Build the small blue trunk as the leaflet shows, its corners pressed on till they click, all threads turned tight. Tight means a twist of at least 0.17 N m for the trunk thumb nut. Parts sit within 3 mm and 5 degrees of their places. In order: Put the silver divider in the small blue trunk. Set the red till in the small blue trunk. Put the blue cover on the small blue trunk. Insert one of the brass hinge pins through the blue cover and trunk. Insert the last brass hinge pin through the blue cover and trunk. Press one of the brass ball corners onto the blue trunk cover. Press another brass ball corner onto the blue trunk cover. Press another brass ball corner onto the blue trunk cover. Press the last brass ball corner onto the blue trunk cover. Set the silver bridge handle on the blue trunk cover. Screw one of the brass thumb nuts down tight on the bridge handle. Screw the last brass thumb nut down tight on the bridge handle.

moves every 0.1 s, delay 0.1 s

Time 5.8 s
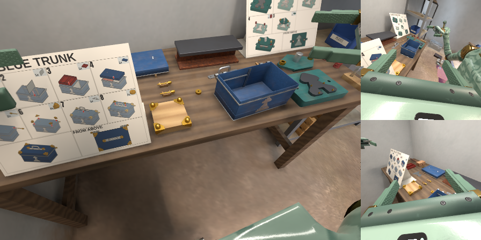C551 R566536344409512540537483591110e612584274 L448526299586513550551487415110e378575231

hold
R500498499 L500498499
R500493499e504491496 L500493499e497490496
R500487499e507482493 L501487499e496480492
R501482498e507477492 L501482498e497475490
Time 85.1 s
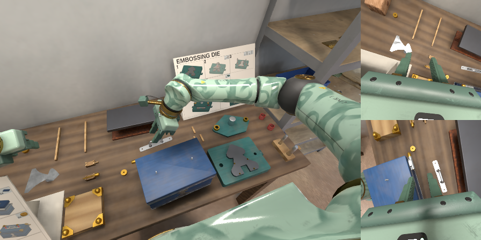C551 R475625338455588486471500596031e569565328 L386604317479587545590500543044e364529234

B501553500
B501553500
B502552500
B502551501
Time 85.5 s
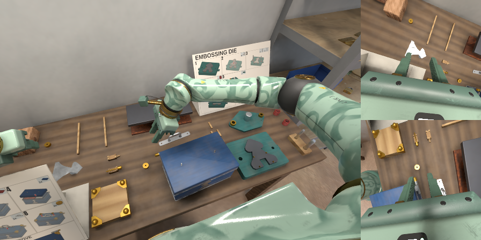C551 R475625338455588486471500596031e569565328 L387604318479587546590499543044e365529235

B501548501
B500545500
L501499499500499500500 B501540500
B501534500
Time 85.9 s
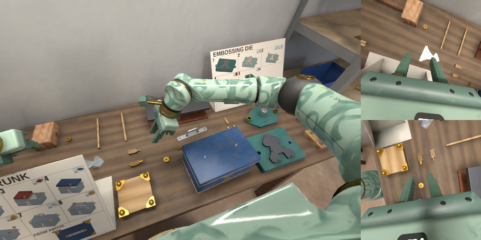C551 R475625338455588486471500596031e569565328 L387605317479587545590499543044e365529234

L502500501 B501527500
B500519500
B500511500
hold
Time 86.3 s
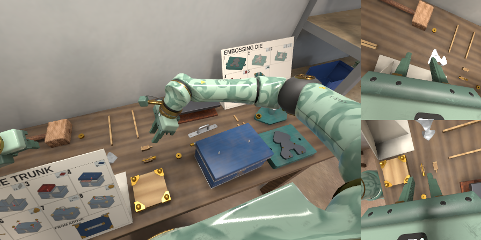C551 R475625338455588486471500596031e570565328 L387605317479587545590499544044e365529235

hold
hold
hold
hold
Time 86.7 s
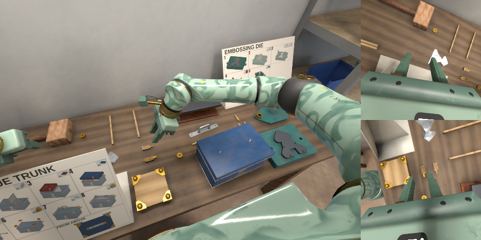C551 R475625338455588486471500596031e569565328 L386604317479587545590499544044e364529234

R500506499
R500514500
R499527501
R498539501
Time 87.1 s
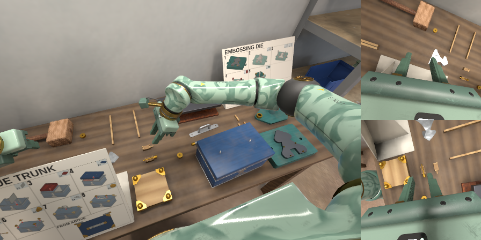C551 R475628338455588486471500596031e568566327 L387605317479587545590499544044e365529235

R497544500
R498543500
R499532500501500500500
R500519500
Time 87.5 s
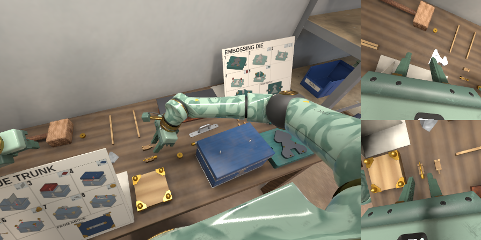C551 R474646338455588486471501596031e564575324 L387605317479587545590499544044e365529235

R500508500
R500502500
hold
hold
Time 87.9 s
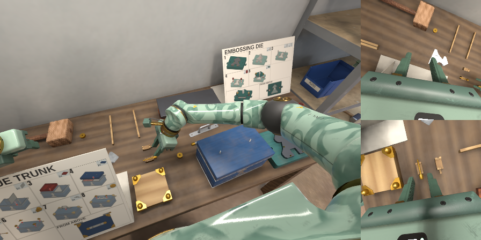C551 R474651338455588486471500596031e562577322 L387605317479587545590499544044e365529235

R500505499
R500512498500499500500
R500519497
R501522498500499500500
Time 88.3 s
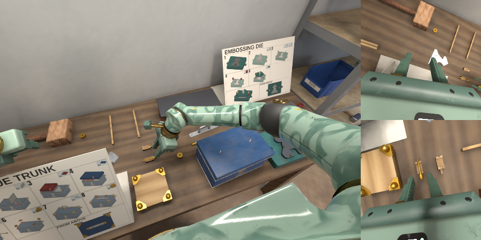C551 R474655338455588486470500595031e561578322 L387605317479587545590499544044e365529235

R501520499
R501517499
R500512500
R500507500
